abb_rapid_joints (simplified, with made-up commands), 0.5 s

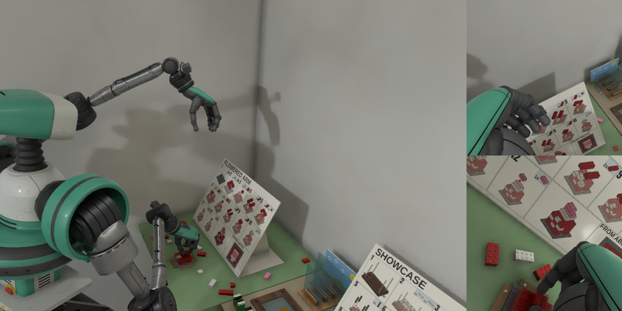R joints 14 24 -32 119 -8 -95 64, 451 -162 38, 2 2 -100, 87 -50 1, 7, tips 14 31 124, 16 61 126, 7 45 63, -10 43 56, -22 41 51. L joints 125 -11 -81 35 111 -79 26, 509 -197 499, -27 -22 -94, -82 57 10, 45, tips 15 -17 124, 21 -77 125, 4 -77 125, -13 -77 122, -28 -80 109. Torso joints 267. Base. Camera -427 -862 878, 79 47 -38, 52 -85 3
T_ROB_R: MoveAbsJ [14.2,24.3,-32.1,118.7,-8.1,-94.7,64.1], v10, fine, tool0;
T_ROB_R: g_MoveTo 7.0;
T_ROB_R: Set_thumb [14.2,30.8,124.2];
T_ROB_R: Set_index [15.9,60.7,125.5];
T_ROB_R: Set_middle [6.9,45.0,62.7];
T_ROB_R: Set_ring [-10.0,43.4,55.7];
T_ROB_R: Set_little [-21.7,41.4,51.1];
T_ROB_L: MoveAbsJ [124.9,-11.4,-81.3,35.5,111.4,-78.8,26.0], v10, fine, tool0;
T_ROB_L: g_MoveTo 44.9;
T_ROB_L: Set_thumb [15.2,-17.1,124.3];
T_ROB_L: Set_index [20.8,-77.1,124.9];
T_ROB_L: Set_middle [3.7,-76.8,125.0];
T_ROB_L: Set_ring [-12.9,-77.4,121.7];
T_ROB_L: Set_little [-27.9,-79.6,109.4];
Set_torso [266.6];
Set_base [0.0,0.0,0.0];

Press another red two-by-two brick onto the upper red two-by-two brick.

T_ROB_R: MoveAbsJ [16.0,24.8,-32.4,120.9,-10.1,-96.6,63.2], v60, fine, tool0;
T_ROB_R: g_MoveTo 13.7;
T_ROB_R: Set_thumb [15.0,26.8,124.2];
T_ROB_R: Set_index [14.9,67.1,125.5];
T_ROB_R: Set_middle [5.9,43.8,71.1];
T_ROB_R: Set_ring [-9.9,40.9,63.0];
T_ROB_R: Set_little [-20.8,39.4,57.6];
T_ROB_L: MoveAbsJ [124.8,-11.5,-81.3,35.3,111.4,-78.8,25.9], v10, fine, tool0;
T_ROB_L: g_MoveTo 45.1;
T_ROB_L: Set_thumb [15.1,-17.2,124.3];
T_ROB_L: Set_index [20.8,-77.6,124.8];
T_ROB_L: Set_middle [3.7,-76.7,124.9];
T_ROB_L: Set_little [-28.0,-79.3,109.3];
